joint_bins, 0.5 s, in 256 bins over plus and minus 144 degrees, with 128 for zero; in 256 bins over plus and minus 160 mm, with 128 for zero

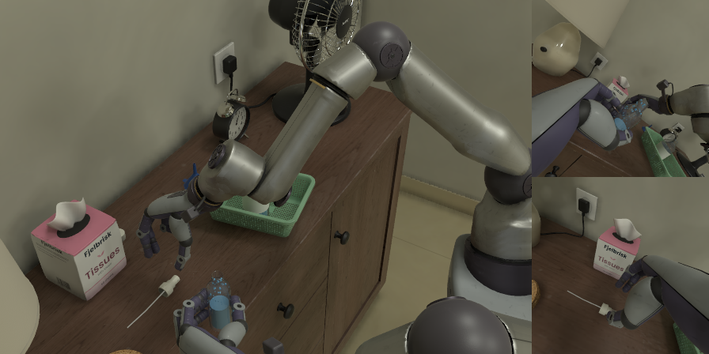R joints -15 44 100 -89 35 124, 667 -111 90, 14 21 -97, 84 -55 0, 48, tips 17 19 137, 25 83 138, 5 84 138, -11 30 88. L joints 6 42 120 -71 -59 88, 559 50 153, -11 -98 -19, -99 12 -6, 31, tips 17 -26 137, 24 -73 138, 5 -74 138, -14 -72 134. Camera 473 698 933, 1 -77 -63, -100 1 -2

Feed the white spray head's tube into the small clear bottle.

128 129 128 127 128 129 116 128 125 129 128 130 129 128 131 129 128 128 129 128 128 128 128 128 128 39 128 128 128 128 128 128 128 128 128 128 128 128
